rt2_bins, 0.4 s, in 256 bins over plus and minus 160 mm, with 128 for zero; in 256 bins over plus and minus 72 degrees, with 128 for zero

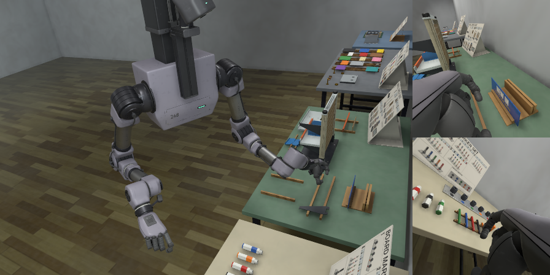R 351 -303 225, 27 -12 -96, 96 12 25, 30, tips 16 16 108, 24 77 110, 5 43 74, -11 40 66, -27 38 59. L 359 496 161, 41 26 -88, 46 -89 -5, 29, tips 15 -16 108, 24 -77 109, 5 -44 74, -11 -40 66, -27 -38 60. Base. Camera 1147 -489 1095, -78 40 -49, 51 85 -10

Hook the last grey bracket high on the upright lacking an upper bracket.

0 128 128 128 128 128 128 177 128 128 128 128 128 128 128 128 128 128 128 128 128 128 128 125 105 71 115 152 135 178 128 128 128 128 128 128 128 128 128 128 128 128 128 128 128 128 128 128
